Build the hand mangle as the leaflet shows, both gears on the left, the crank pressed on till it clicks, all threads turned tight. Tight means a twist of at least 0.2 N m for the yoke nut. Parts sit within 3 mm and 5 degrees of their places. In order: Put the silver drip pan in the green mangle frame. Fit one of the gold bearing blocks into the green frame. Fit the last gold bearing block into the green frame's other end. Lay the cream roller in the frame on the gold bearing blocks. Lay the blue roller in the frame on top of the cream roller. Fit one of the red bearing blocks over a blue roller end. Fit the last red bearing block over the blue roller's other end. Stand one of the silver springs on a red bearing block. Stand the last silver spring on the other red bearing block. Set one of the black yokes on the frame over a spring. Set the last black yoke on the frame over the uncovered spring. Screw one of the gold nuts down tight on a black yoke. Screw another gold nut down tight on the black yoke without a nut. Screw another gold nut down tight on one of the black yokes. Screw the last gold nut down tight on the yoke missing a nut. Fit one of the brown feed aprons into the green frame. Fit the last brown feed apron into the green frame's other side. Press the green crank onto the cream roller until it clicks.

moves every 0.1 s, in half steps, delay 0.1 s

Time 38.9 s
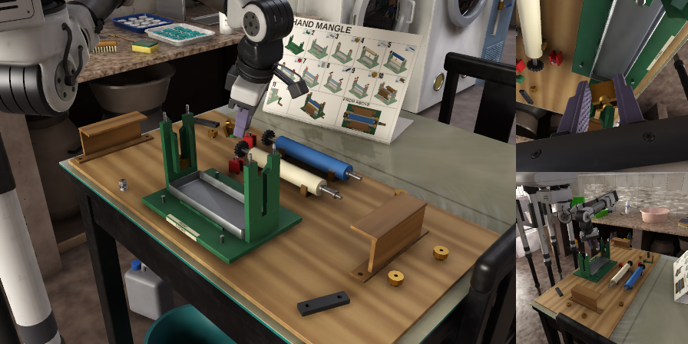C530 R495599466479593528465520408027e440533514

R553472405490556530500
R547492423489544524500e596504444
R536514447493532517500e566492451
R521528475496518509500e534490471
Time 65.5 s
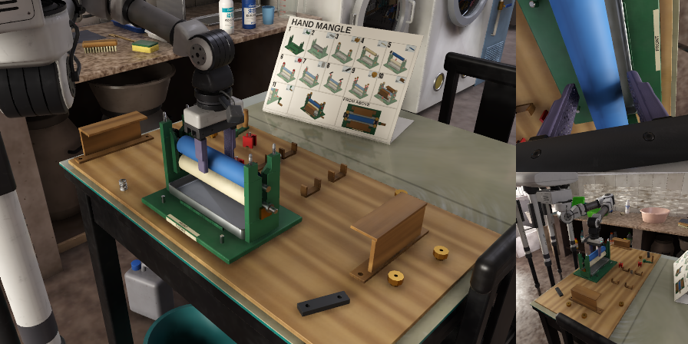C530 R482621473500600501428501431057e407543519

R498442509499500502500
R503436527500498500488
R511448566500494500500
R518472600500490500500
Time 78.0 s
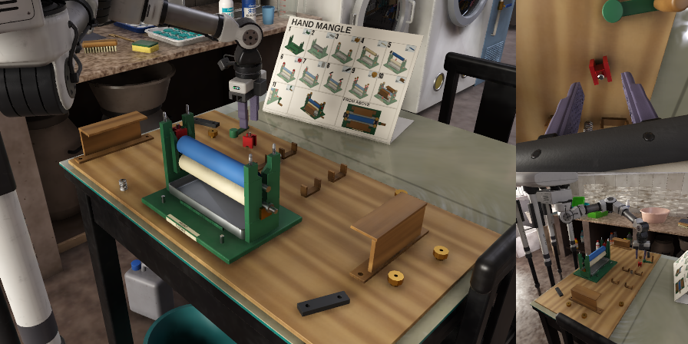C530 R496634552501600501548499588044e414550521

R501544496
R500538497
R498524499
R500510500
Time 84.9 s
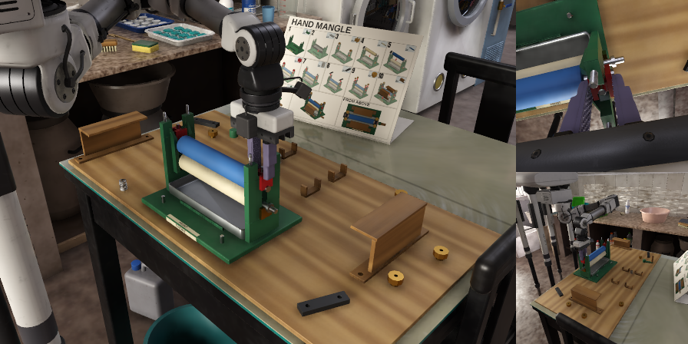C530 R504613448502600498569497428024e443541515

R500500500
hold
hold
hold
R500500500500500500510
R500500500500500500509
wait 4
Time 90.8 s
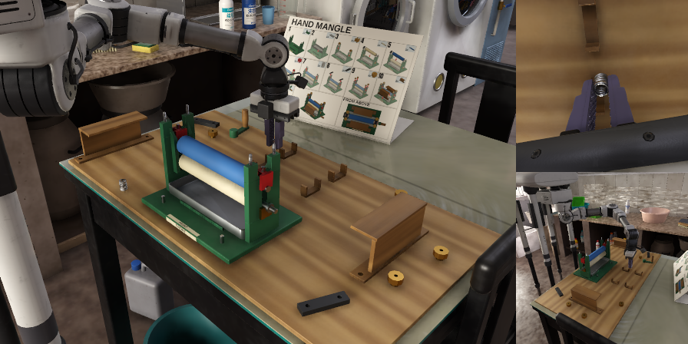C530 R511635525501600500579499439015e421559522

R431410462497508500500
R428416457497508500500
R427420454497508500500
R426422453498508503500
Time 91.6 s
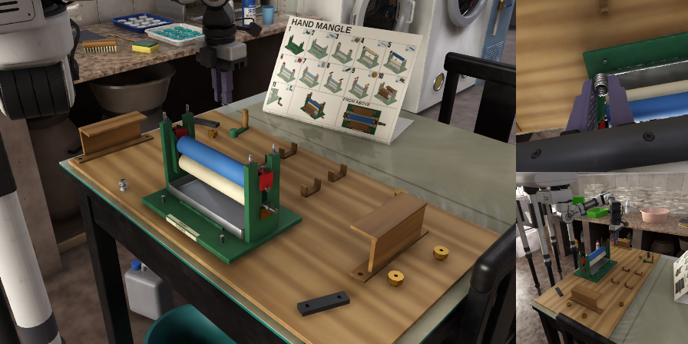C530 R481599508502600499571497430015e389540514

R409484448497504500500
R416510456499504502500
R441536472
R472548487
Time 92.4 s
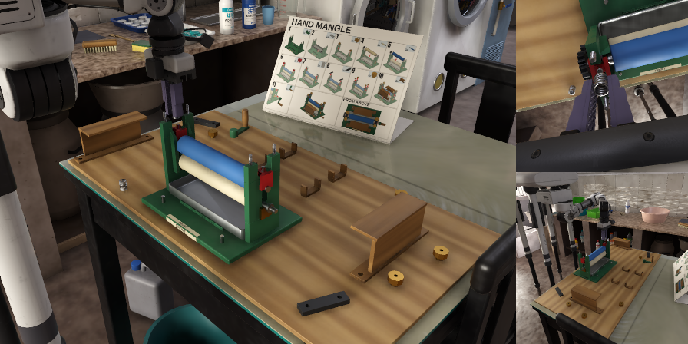C530 R458603495502600497569497427015e367544504

hold
R502504501
R502508504502498501500
R502510504
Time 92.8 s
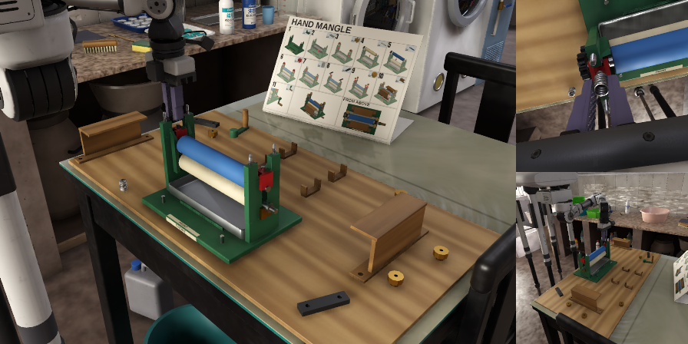C530 R458604495502600497569497427015e367544504

R502510501
hold
hold
hold
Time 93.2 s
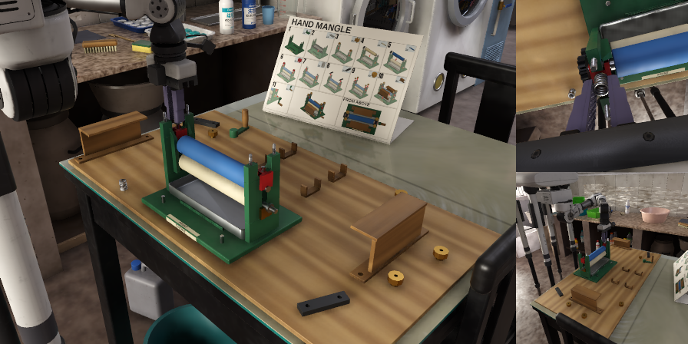C530 R459606496501600498569498428015e368545505

R498502499
R498508499
R500512500
R500512500
R500512500502500501500
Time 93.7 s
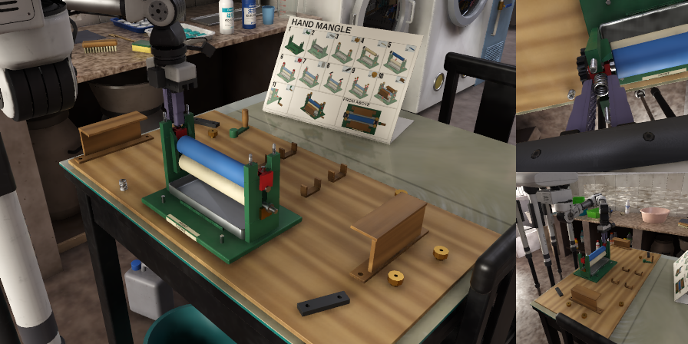C530 R459608496501600498569498428015e368545505

R500510500
R500508500
hold
hold
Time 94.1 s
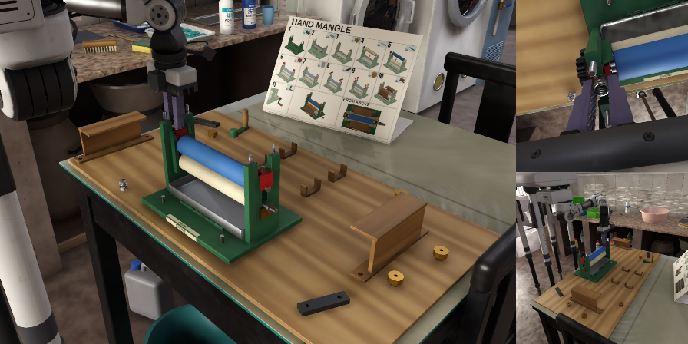C530 R459609496500600499569499428015e369546505

R500500500
hold
hold
hold
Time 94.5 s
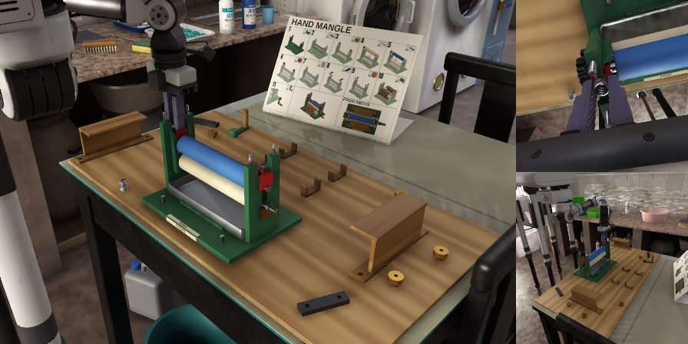C530 R459609496500600499569499428015e368546505

hold
R502502501500500500511
hold
hold
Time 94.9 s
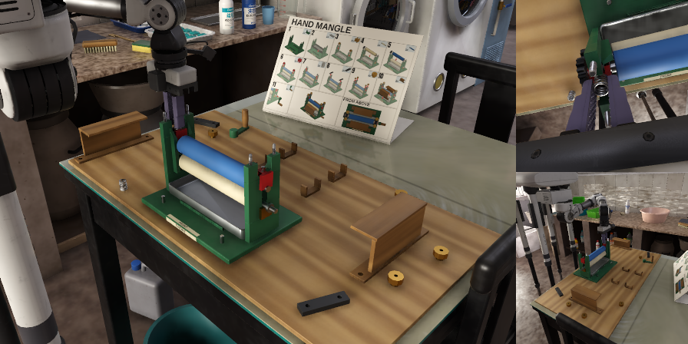C530 R459609496500600499569499428018e368546505

R500500500
hold
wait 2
R500486500
R500468500
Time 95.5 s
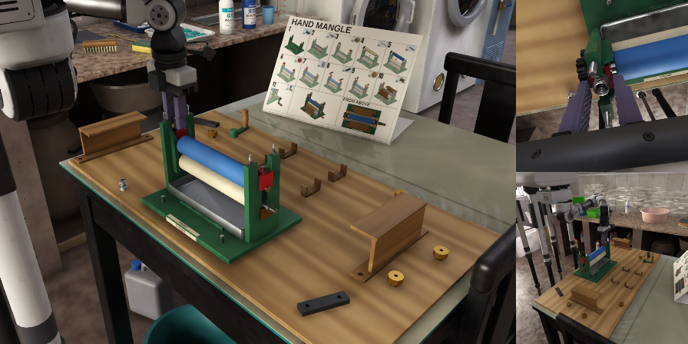C530 R459609496500600499569499428026e369546505

R499446502
R492436507500496500510
R471456526500486500500
R448490544500476500500
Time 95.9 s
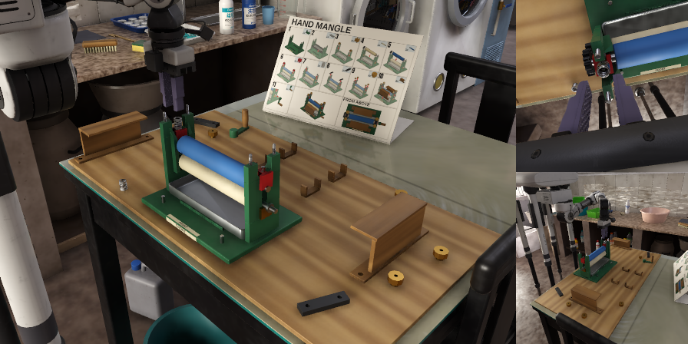C530 R457598497501600499571499429026e367541503

R428528547500464500500
R420556541500454500500
R421578523500448500500
R426590510500448500500e437546441
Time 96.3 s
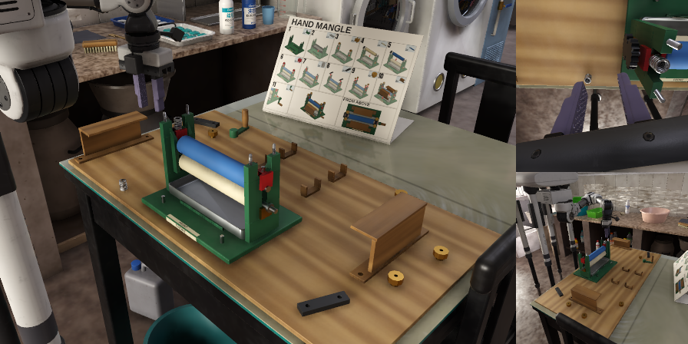C530 R442605506501600499588498452036e354544493

R433596500500452500500
R438598497500458500500
R446592492502470501500
R454578491502484501500
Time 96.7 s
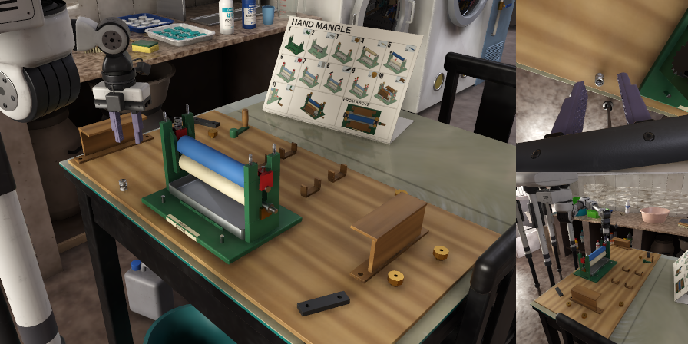C530 R428626506502600499599498484036e342554481

R466558492
R478538496
R490518500500500500500
R497504500
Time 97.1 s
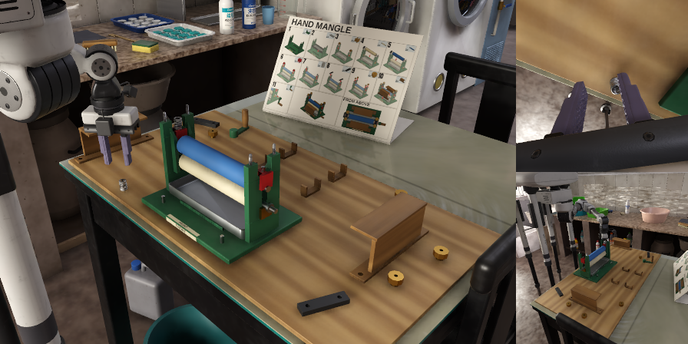C530 R422637505501600500599499488036e338559474

hold
hold
hold
B498494500
B495486500
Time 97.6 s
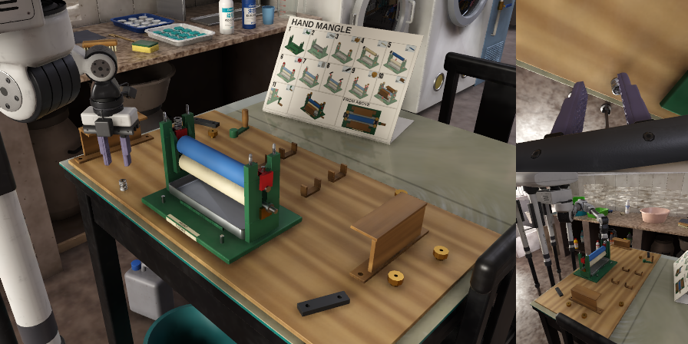C530 R421637505501600500599499488036e338559474

B492479500
B492479500
B495486500
hold
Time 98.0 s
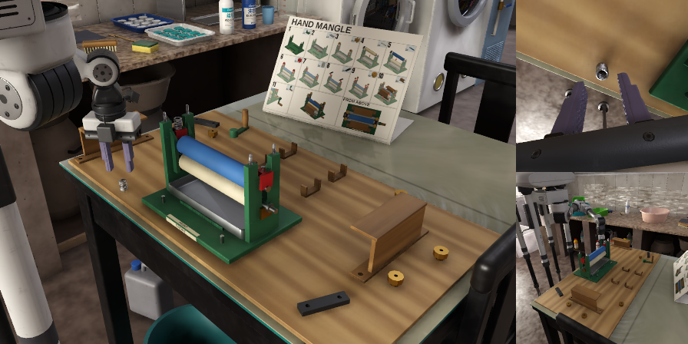C530 R425637497501600500599499488036e341559467

hold
hold
hold
R501500498
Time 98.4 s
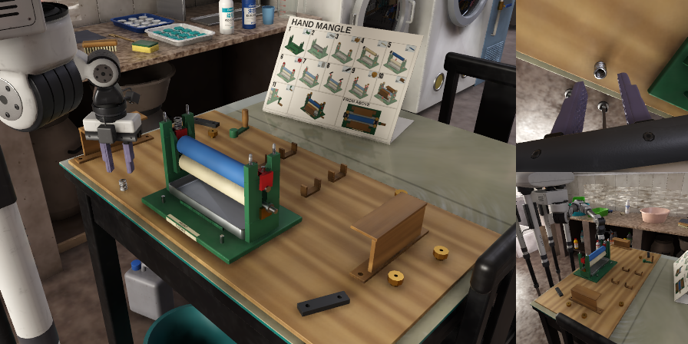C530 R425637497501600500599499488036e341559466

hold
hold
hold
R499512502
R498524503
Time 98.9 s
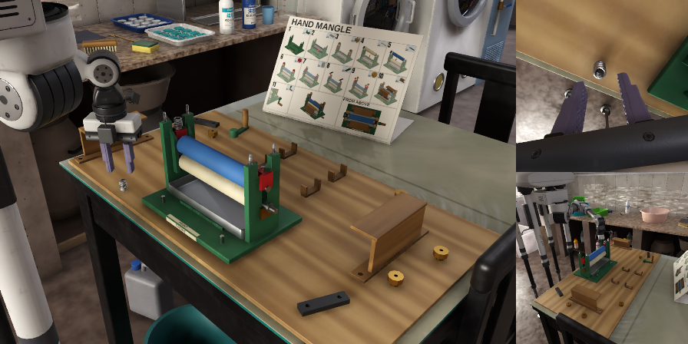C530 R425638497501600500599499488036e341560466

R498538503500498503500
R499546504
R500540503
R500524500
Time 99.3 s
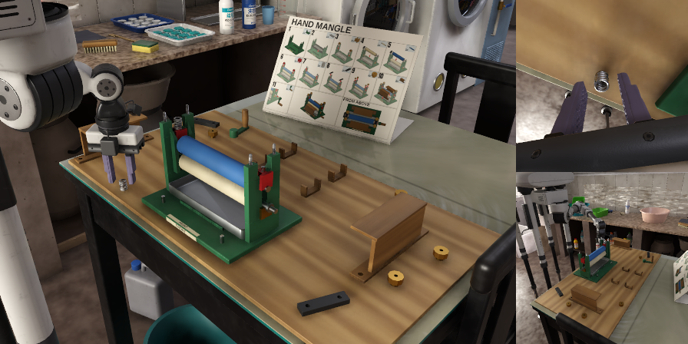C530 R425646497500600500599500489036e342563468

R500510500
hold
hold
R500500500500500500464
hold
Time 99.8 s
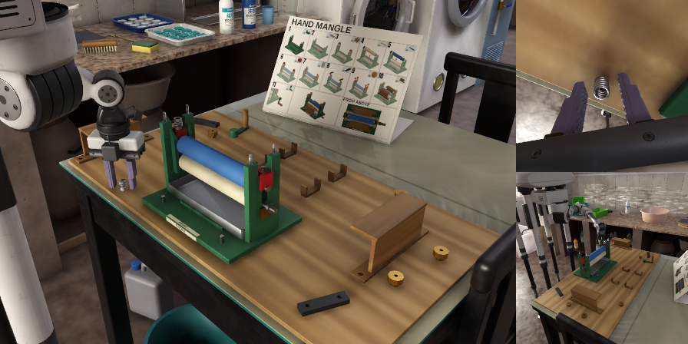C530 R425648497500600500599500489036e343565468

hold
hold
hold
hold
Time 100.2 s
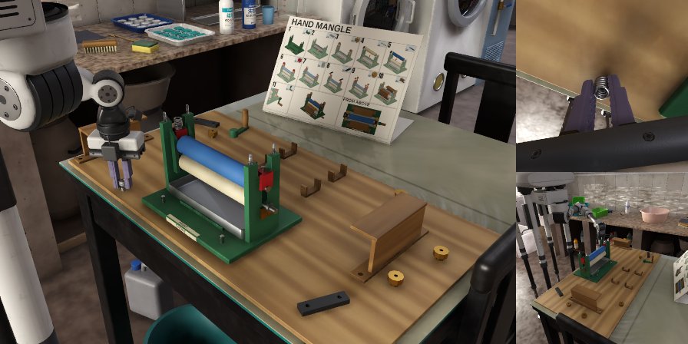C530 R425648497500600500599500489016e343565468

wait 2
R500480500
R502458501500502500500
R511426506500506500500
R522404507500512500500
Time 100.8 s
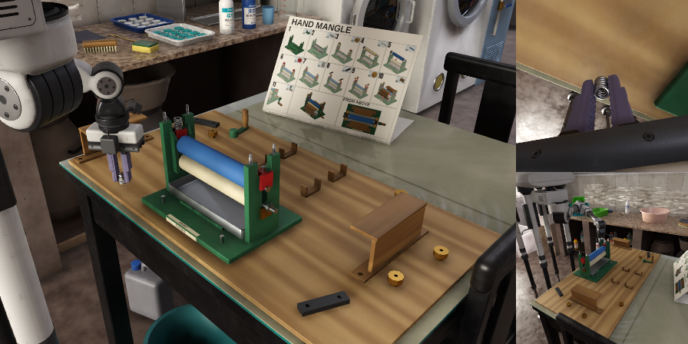C530 R425642498500600500599500488016e342562468

R531390505500514500500e516448519
R539388501500516500500
R548390496499518502500
R554392488499520502500
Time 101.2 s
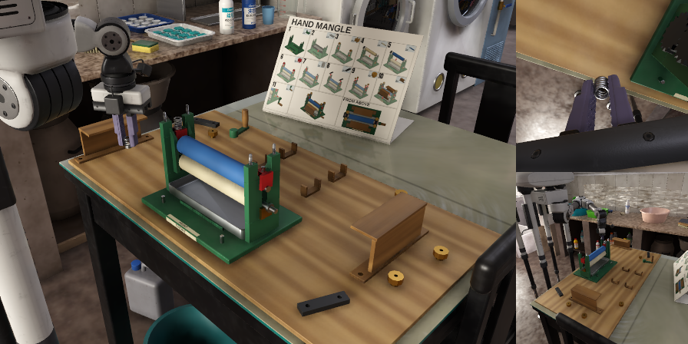C530 R432619498500600501597500478016e345551471

R559398477500520500500
R565404466498520499500
R573418452497520500500
R578432441497522500500
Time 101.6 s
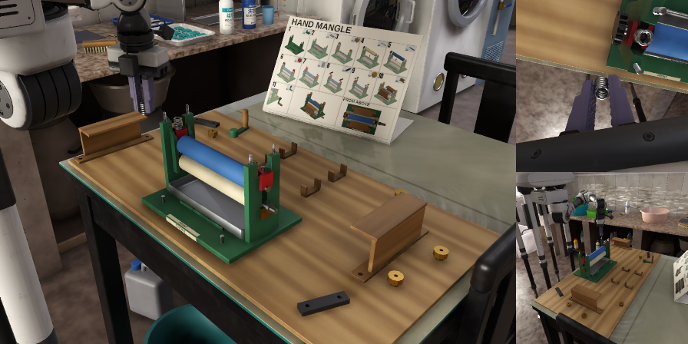C530 R445597492500600500593500463016e354540480

R582448429500522500500
R584464420500522500500e592466560
R587482415498522499500e611496575
R587494415498522499500e627504574
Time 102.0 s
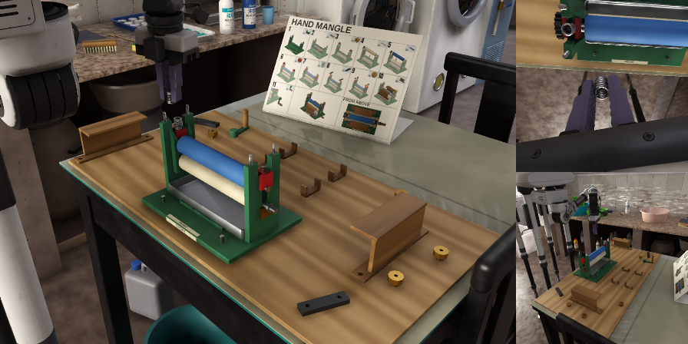C530 R462587477499600501586501449016e371530491

R590506418498520499500e644514571
R592514419498520499500e650504553
R595522426498518499500e652496533
R597526432500518500500e656518528
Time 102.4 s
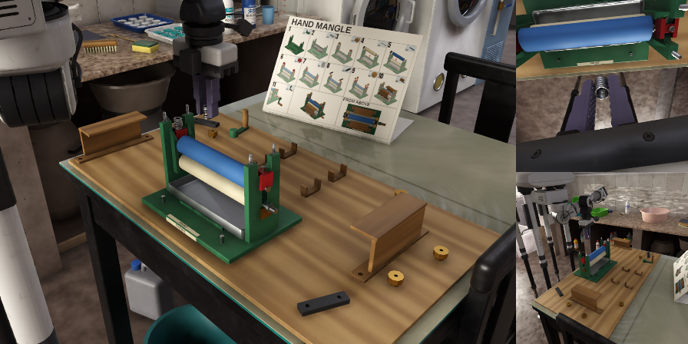C530 R482589460499600500577500436016e401531505

R600530445501516498500e653530515
R597538460500512497500
R567546477500508497500
R533548492
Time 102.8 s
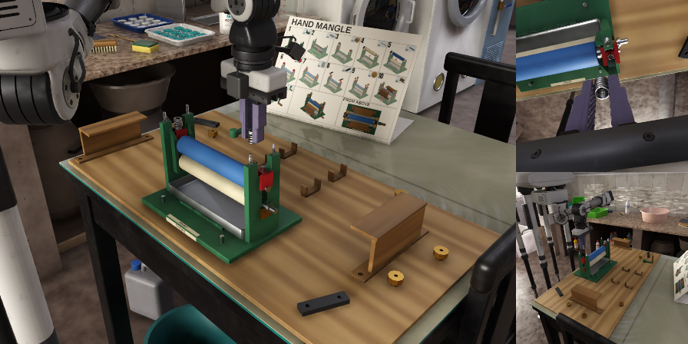C530 R502596449499600500570500429016e432534508

R510542500498502499500
R503530502
R499516502
R500504500
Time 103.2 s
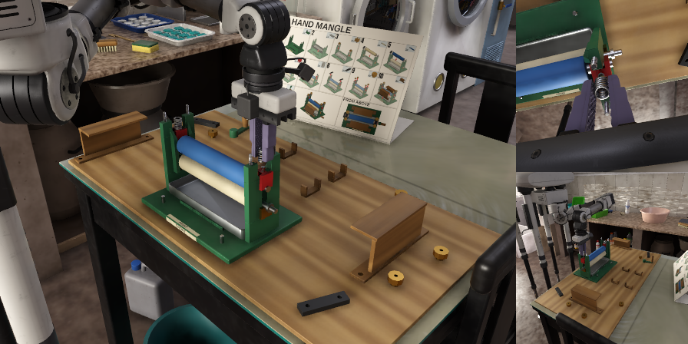C530 R504604448499600499569500428016e437538509

hold
hold
R500504503
R502506504
R503508502
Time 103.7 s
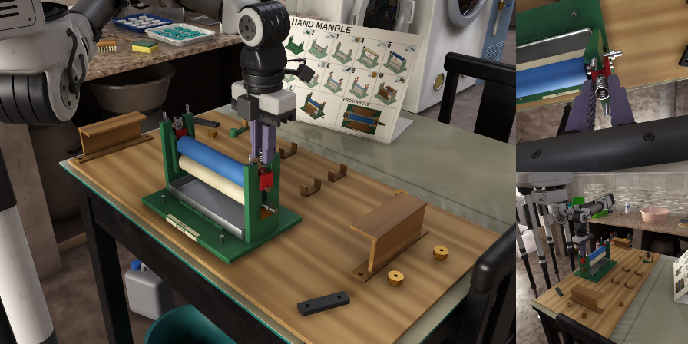C530 R504605448500600499569500428016e437538509

R502508501
R500506500
hold
hold
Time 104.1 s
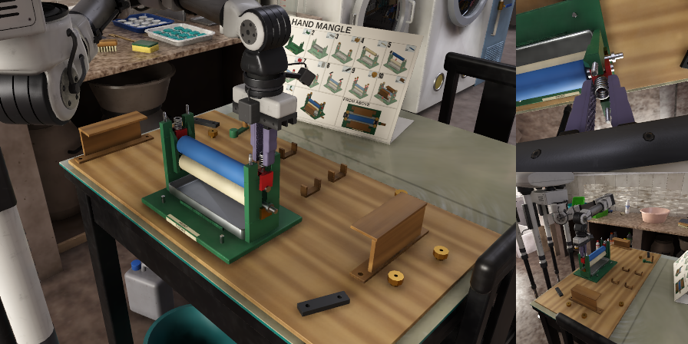C530 R505606449500600499569500428016e437539509

hold
R500504500
R500510500502502501500
R500512500
R500512500500500500500
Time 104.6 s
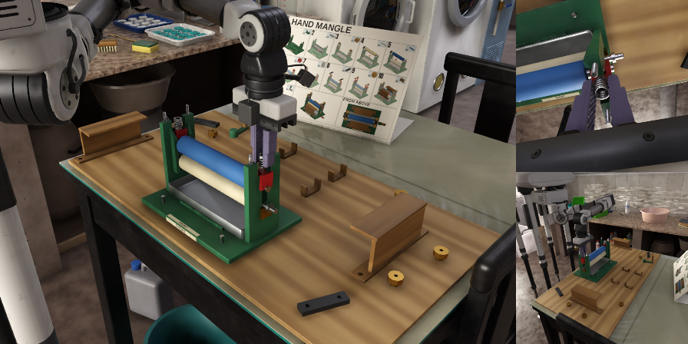C530 R505607449499600499569500428016e438539509

R500510500
R500510500
hold
hold
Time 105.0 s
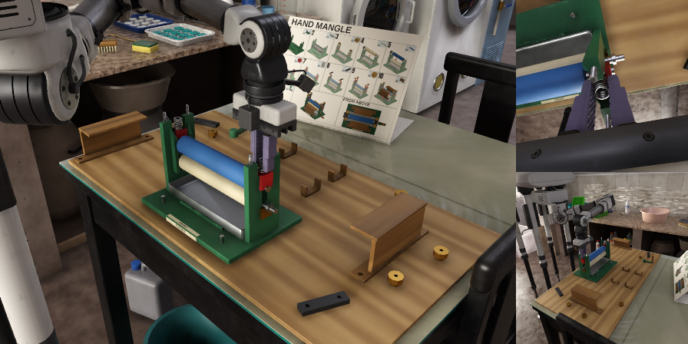C530 R505609449499600499569500428016e438540509

hold
R500500500
hold
hold
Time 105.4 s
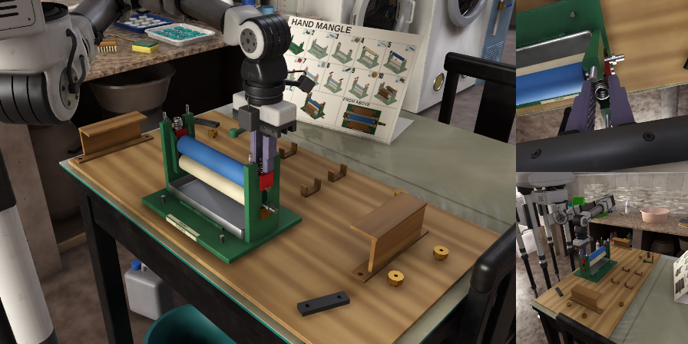C530 R504609449499600499569500428016e438540509

hold
R500500500500500500510
hold
hold
hold
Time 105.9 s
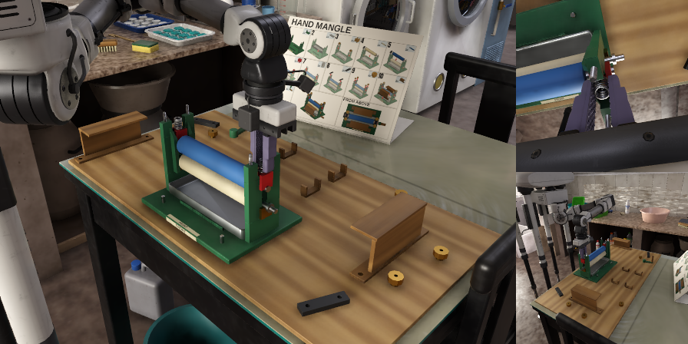C530 R504609449499600499569500428023e438540509

hold
hold
R500484500
R503464500
R505446496
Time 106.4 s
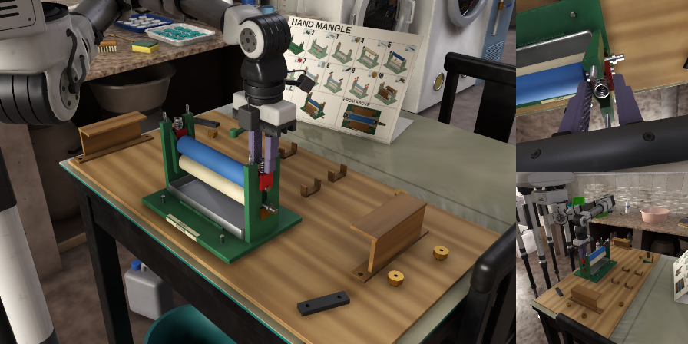C530 R504608449499600499569500428026e438540509

R511442488500502500514
R532464459500508500500
R553498432500516500500
R562534416500522500500
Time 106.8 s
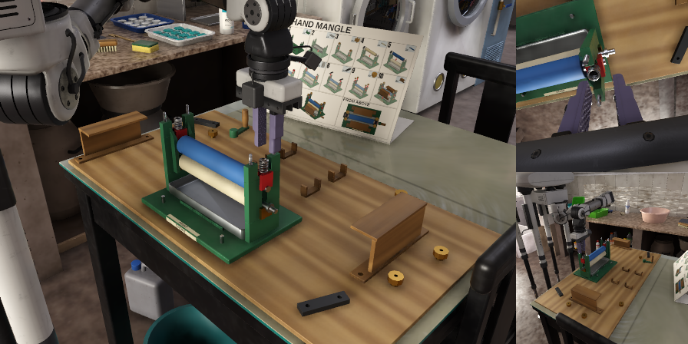C530 R508598445500600499567500426026e442535507

R556560414500526500500
R545580419500530500500
R537592423500530497500e593556462
R532598427500528497500
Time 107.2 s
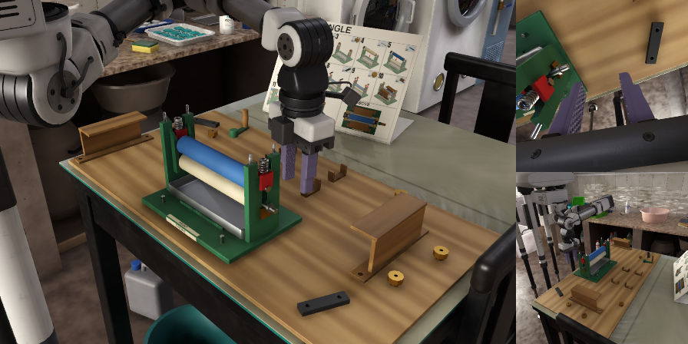C530 R519609427499600500552501415040e465539498

R531600428500526497500
R530590433500520497500
R525578439498512499500
R520558453
